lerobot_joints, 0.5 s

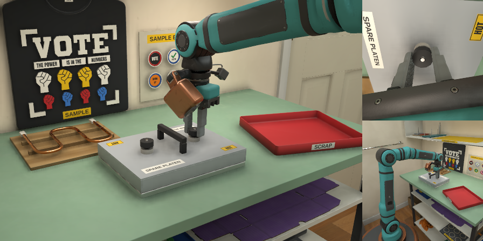R joints -4 3 103 0 74 -102, 680 40 75, 0 0 -100, -96 -28 0, 29. Camera -69 590 432, 78 -53 -34, -56 -83 2
{"j1.pos": -3.7, "j2.pos": 3.2, "j3.pos": 103.1, "j4.pos": -0.1, "j5.pos": 73.5, "j6.pos": -102.5, "grip.pos": 26}

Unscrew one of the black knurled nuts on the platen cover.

{"j1.pos": -3.8, "j2.pos": 3.1, "j3.pos": 103.1, "j4.pos": 0.0, "j5.pos": 73.6, "j6.pos": -165.8, "grip.pos": 0}
